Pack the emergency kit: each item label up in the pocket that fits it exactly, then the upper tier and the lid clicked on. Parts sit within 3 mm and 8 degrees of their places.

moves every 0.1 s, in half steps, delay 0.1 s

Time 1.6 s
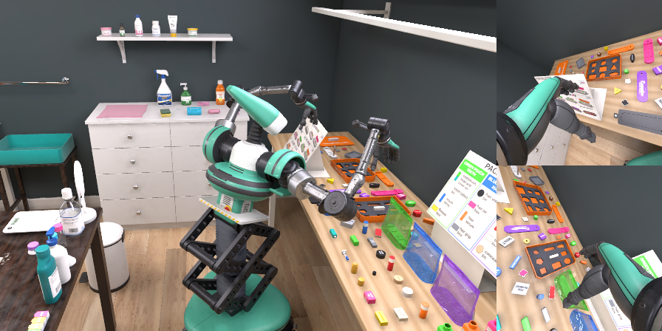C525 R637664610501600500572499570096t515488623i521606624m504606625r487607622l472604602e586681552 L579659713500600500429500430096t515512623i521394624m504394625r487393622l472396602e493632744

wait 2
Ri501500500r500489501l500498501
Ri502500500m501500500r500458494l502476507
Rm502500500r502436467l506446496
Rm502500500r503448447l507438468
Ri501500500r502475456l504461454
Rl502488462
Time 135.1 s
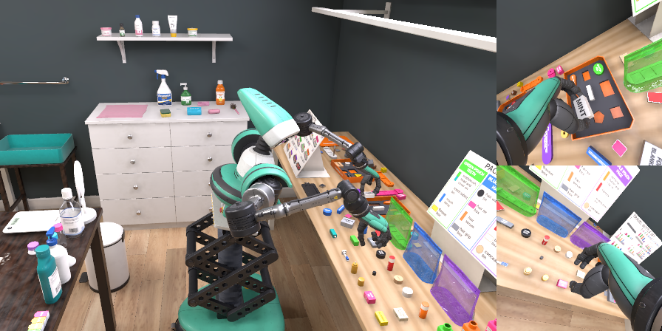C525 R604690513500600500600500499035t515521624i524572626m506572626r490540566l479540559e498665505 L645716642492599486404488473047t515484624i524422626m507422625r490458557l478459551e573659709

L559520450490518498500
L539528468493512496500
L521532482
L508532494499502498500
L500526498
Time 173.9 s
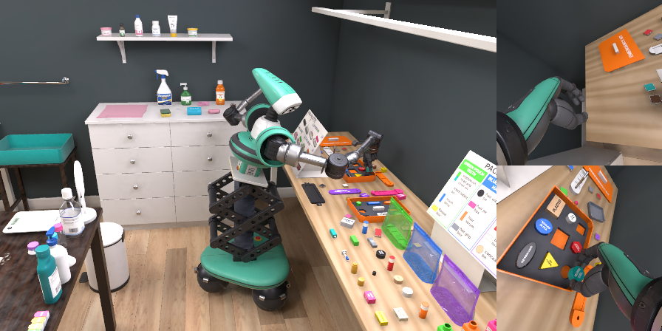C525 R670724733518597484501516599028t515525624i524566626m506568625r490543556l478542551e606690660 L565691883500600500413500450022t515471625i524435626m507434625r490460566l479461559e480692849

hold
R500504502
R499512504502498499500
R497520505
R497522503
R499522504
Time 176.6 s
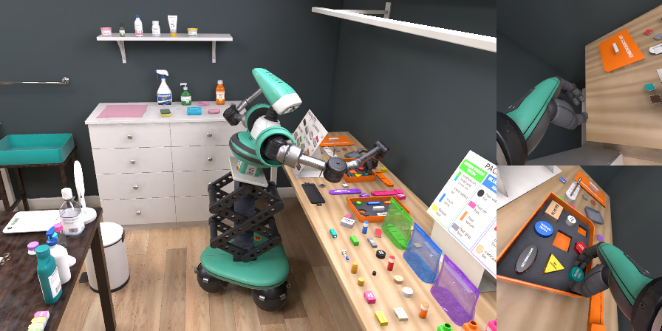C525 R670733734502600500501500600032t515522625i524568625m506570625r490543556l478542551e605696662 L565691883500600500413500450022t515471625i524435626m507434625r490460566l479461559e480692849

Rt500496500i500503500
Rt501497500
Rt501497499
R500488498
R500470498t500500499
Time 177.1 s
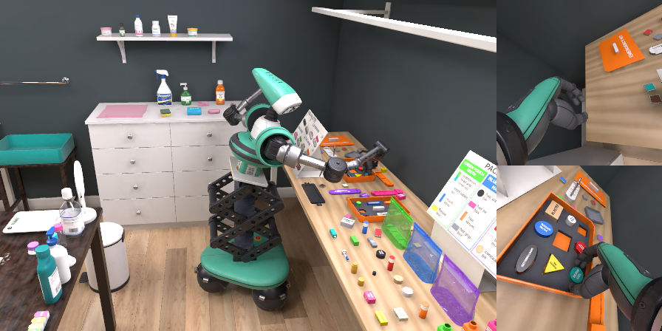C525 R670733734502600500501500600040t516517624i524571625m506573625r490543556l478542551e605696662 L565691883500600500413500450022t515471625i524435626m507434625r490460566l479461559e480692849

R499446498t499503500i500502500r500499502l500499502
R496430493500504500500r500497504
R486428472500514500500r500498506l501498506
R473438442500530500500t500502501r500499504l500499503
R458460410500546502500l501498504e449490385
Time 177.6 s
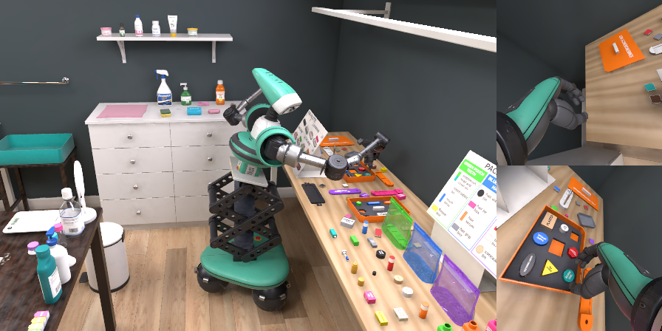C525 R668719730502600500508500600038t515520624i524573626m506573625r490540561l478540555e605692659 L565691884500600500413500450022t515471625i524435626m507434625r490460566l479461559e480692849

R448478389501556502500t500501500r500500502l501498503e426492369
R443490379501562502500l501499503e408490371
R443494377501564502500r500500502e394484384
R441498377500564502500r500500502
R441500377500564502500r500500502l500500501
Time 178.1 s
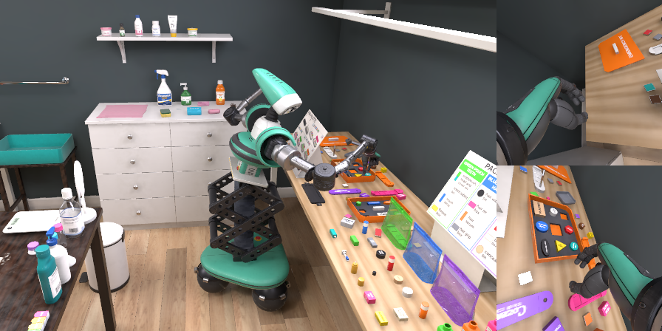C525 R655715702501600501556499583037t515521624i524573626m506573625r490540564l479539559e586689628 L565690883500600500413500450022t515471625i524435626m507434625r490460566l479461559e480692849

R443500377500564502500
R444500375500564502500r500500501
R444498375500564502500
R443500377500564502500
R443500377500562502500e374448486
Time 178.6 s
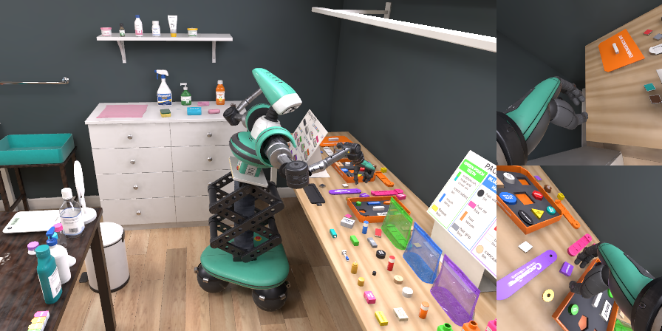C525 R641715670501600500591499540037t515521624i524573626m506573625r490540566l479539560e554678611 L565691883500600500413500450022t515471625i524435626m507434625r490460566l479461559e480692849

R443500377500562502500
R444498375500564502500
R444500375500564502500
R445500380500562502500
R447502387500558502500
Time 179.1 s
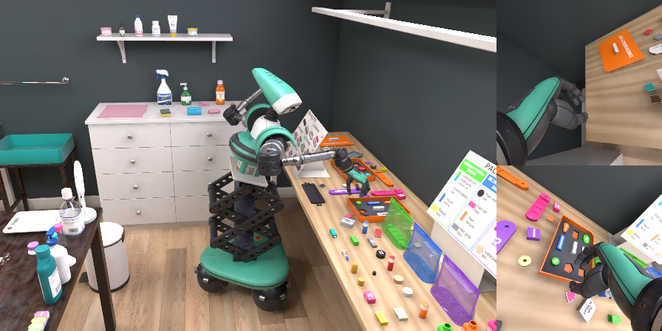C525 R627715639501600501599499486037t515521624i524573625m506573625r490540566l479539560e524666611 L565691883500600500413500450022t515471625i524435626m507434625r490460566l479461559e480692849

R452506400498552501500e445482522
R461510415498544501500e461490517
R470518435500534502500e477494511
R481528458500522502500e491498504
R491532479498510501500e500498500
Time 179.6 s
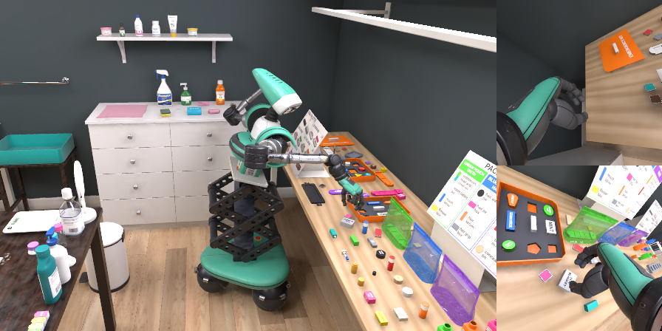C525 R616718618500600501586500449037t515521624i524573625m506573625r490540566l479539560e511661616 L565690883500600500413500450022t515471625i524435626m507434625r490460566l479461559e480692849

R498530493498504500500
R500522500
R500510502500500500500
R500502500
hold
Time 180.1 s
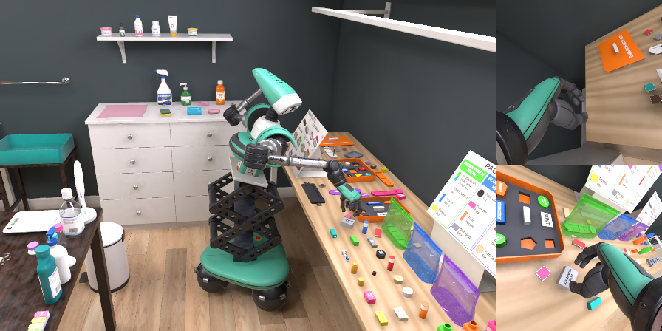C525 R616723616500600500585500447037t515521624i524573626m506573625r490540566l479539560e511661616 L565691883500600500413500450022t515471625i524435626m507434625r490460566l479461559e480692849

hold
R500508500t500497500i500503500m500503500
R498520500t500491500i500508500m500509500
R498534500t500486500i500513500m500513500
R499540498
R499538498
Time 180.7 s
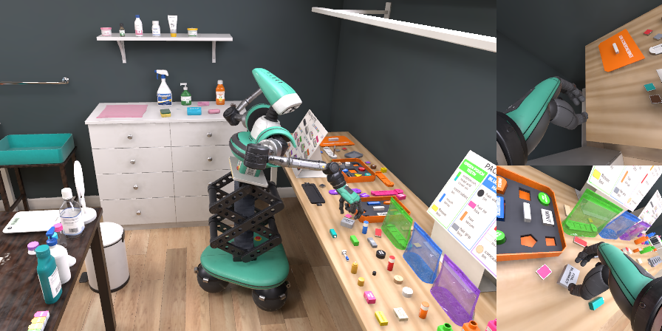C525 R616727616500600500585500447052t515514624i524581626m507581626r490540566l479539560e512661616 L565691883500600500413500450022t515471625i524435626m507434625r490460566l479461559e480692849

R500532500
R500524500
R500516500
hold
R500502500
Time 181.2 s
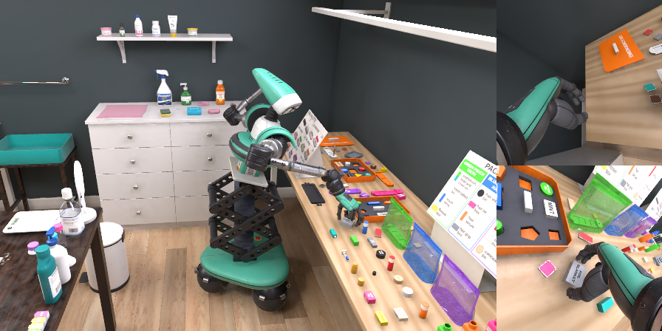C525 R616735616500600500585500447065t515507624i524586626m507586625r490540566l479539560e514661615 L565691883500600500413500450022t515471625i524435626m507434625r490460566l479461559e480692849

hold
hold
Rt500508500i500495500m500494500
Rt500513500i500489500m500489500
Rt500513500i500488500m500488500
Rt500503500i500499500m500499500
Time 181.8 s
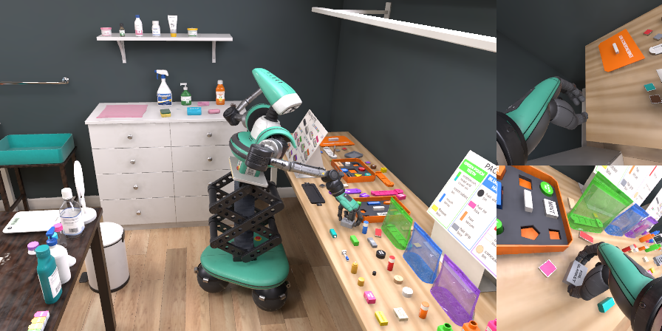C525 R616735616500600500585500447050t515515624i524580626m507579626r490540566l479539560e514661615 L565691883500600500413500450022t515471625i524435626m507434625r490460566l479461559e480692849

Rt500507500i499500500m500499499r500500499l500501499
Rt501513498i499498499m500496498r500500497l501500497
R500488500t501514498i499495499m499494498
R500470500t501514498i499492499m499491498r500500497l501500497
R500446502500498500500i500491499r500500497l501500497
R501428506500496500500e484498506
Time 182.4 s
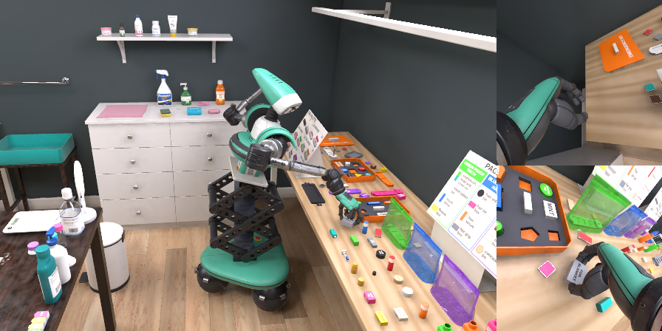C525 R616732616500600500585500447048t515517624i523580625m506579625r490540563l479539557e513661615 L565691883500600500413500450022t515471625i524435626m507434625r490460566l479461559e480692849

R508424525500488500500i500492499r500500497l500500498e491504502
R518434556500474502500r500500497l500500498
R526454589497456503500
R535472611497444503500
R538488624499438504500t500515498r499501498l500501499
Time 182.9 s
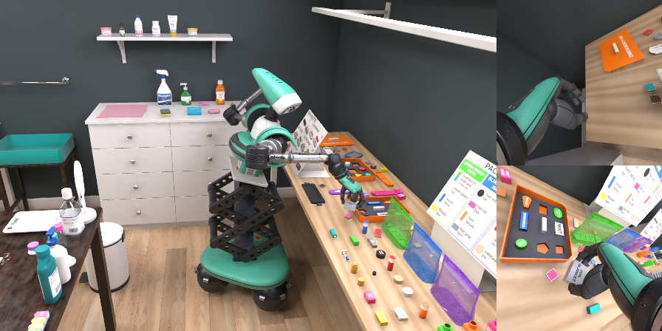C525 R618716626499600499593500462047t515516625i524579625m506579625r491540559l479539553e513661615 L565691883500600500413500450022t515471625i524435626m507434625r490460566l479461559e480692849

R539496629499438504500
R539500631499436504500e592540477
R539500631499436504500r500501499l500501499
R539500631501436506500
R539498629501438506500
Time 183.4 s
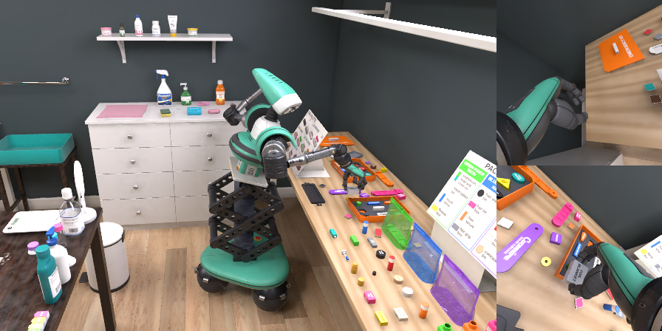C525 R628715658497600495599504516047t515516625i524579625m506579625r490541557l479540552e534669610 L565691883500600500413500450022t515471625i524435626m507434625r490460566l479461559e480692849

R537500630501438506500m500492499r500502499l500501499
R537500628501436506500
R537500630501436506500e637558553
R539500631501438506500e633546571
R539500631501438506500
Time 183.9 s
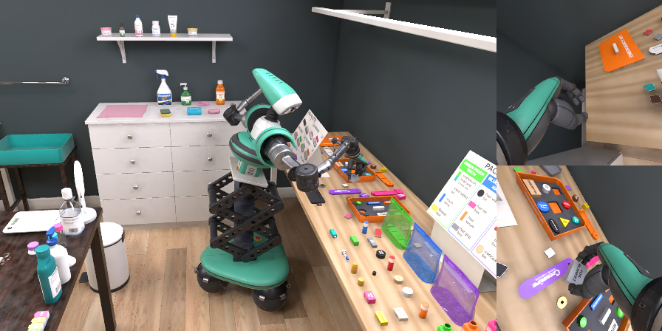C525 R637715690494600492575510566047t515516625i524579625m506579626r490543556l478542550e569685616 L565690883500600500413500450022t515471625i524435626m507434625r490460566l479461559e480692849

R537500630502436509500
R537500630502436509500
R539498631502438509500
R537500628502440507500
R533502619502444507500e567490633
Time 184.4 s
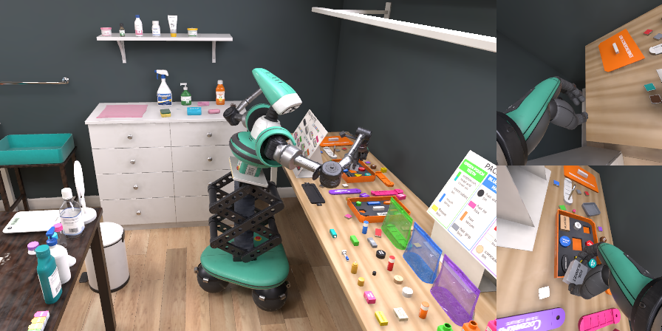C525 R647715723491599488528514595047t515516625i524579625m506579626r490543556l478542550e598692643 L565691883500600500413500450022t515471625i524435626m507434625r490460566l479461559e480692849

R528506605502450507500e548484625
R526510589502458507500e532482615
R519518566503468505500
R513526540502480500500
R506532518502490500500
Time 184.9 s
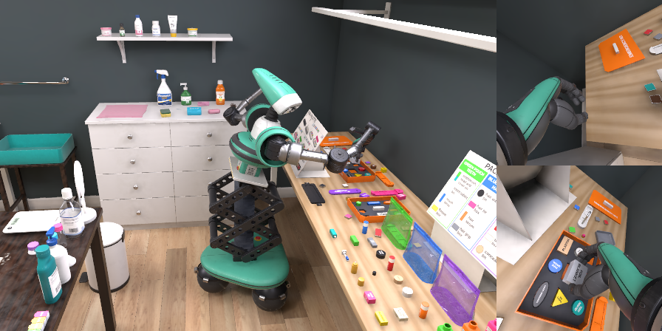C525 R653717747490598486489513599047t515516625i524579625m506579626r490543556l478542550e609688674 L565691883500600500413500450022t515471625i524435626m507434625r490460566l479461559e480692849

R503530505
R500520500
R500510500
hold
hold
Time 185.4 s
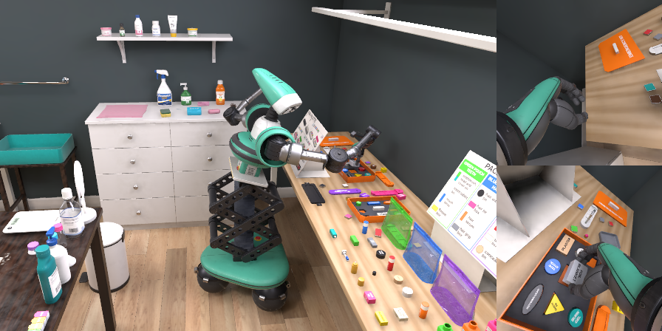C525 R655723751490599486482512598047t515516625i524579625m506579626r490543556l478542550e609691677 L565691883500600500413500450022t515471625i524435626m507434625r490460566l479461559e480692849

hold
R499504498500500498500
R497510497501500496500
R496516499501500494500
R496520499
R498522500
